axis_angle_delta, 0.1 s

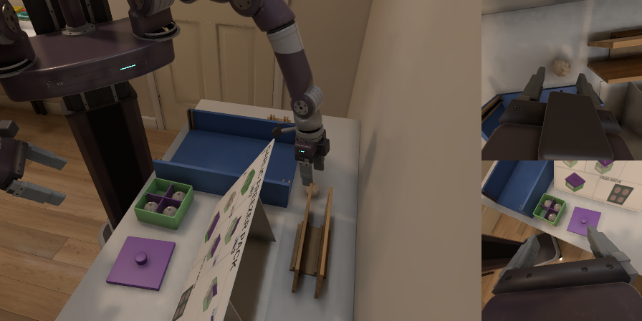R 391 -166 245, 11 67 -73, 98 -20 -4, 94. L 515 425 75, 18 9 -98, 46 -89 0, 64. Base. Camera 1029 -83 751, -65 36 -67, 49 87 -2

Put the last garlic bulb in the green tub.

right position: 0.0 0.0 0.0
left position: 0.1 0.0 -0.4; rotation: 0.15 -0.15 0.98 3.1
base: 0.0 0.0 0.0
